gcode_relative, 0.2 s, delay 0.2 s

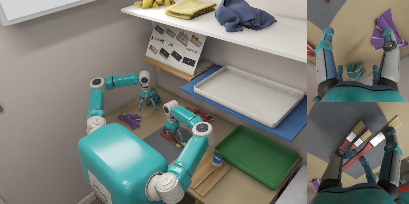R 438 77 74, 0 -1 -100, -100 0 0, 11, tips 0 -13 122, 78 0 121, 0 12 123, -81 0 119. L 488 354 141, 0 0 -100, -100 -1 0, 126, tips 0 73 123, 73 0 123, 0 -73 123, -73 0 123. Base. Camera -340 -722 1153, 51 62 -59, 73 -68 -8

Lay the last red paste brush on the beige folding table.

T1 G91 G1 X0.4 Y10.0 Z-22.6 A0.0 B0.0 C0.0 S0.0
T1 M100 (thumb) 0.0 2.0 -1.0
T1 M100 (middle) 0.0 -1.9 -1.8
